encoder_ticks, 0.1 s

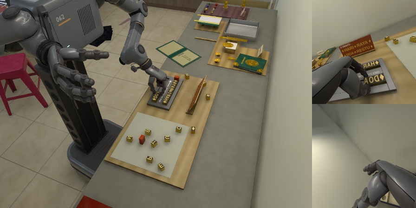R joints -38 95 63 140 -143 59 -21, 514 -279 522, 89 43 -12, 44 -90 4, 96, tips 17 -13 122, 29 106 123, 6 107 125, -18 107 121. L joints 1 54 -59 131 -13 -75 106, 393 145 42, 8 -21 -97, -90 -44 2, 10, tips 17 -27 123, 25 -63 125, 6 -44 68, -13 -41 60. Torso joints 713. Camera 864 -557 849, -39 56 -73, 85 53 -5
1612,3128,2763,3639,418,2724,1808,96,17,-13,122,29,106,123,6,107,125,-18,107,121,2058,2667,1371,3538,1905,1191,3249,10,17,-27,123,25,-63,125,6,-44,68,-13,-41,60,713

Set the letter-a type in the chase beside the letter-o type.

1612,3128,2763,3638,418,2723,1809,96,17,-13,122,29,106,124,6,107,125,-18,107,121,2058,2667,1371,3538,1906,1191,3249,11,17,-26,123,25,-64,125,6,-44,68,-13,-41,60,713
